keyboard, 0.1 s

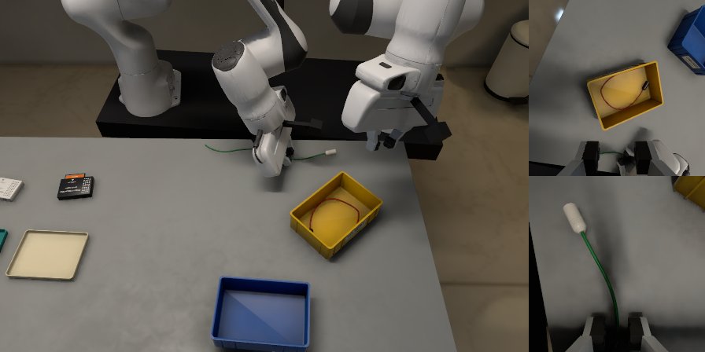R 49 715 623, 43 90 -10, -22 0 -97, 19. L 206 540 499, -18 92 -35, -85 -33 -42, 30. Camera 731, -1 79 62, 100 1 0

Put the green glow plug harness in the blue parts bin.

-
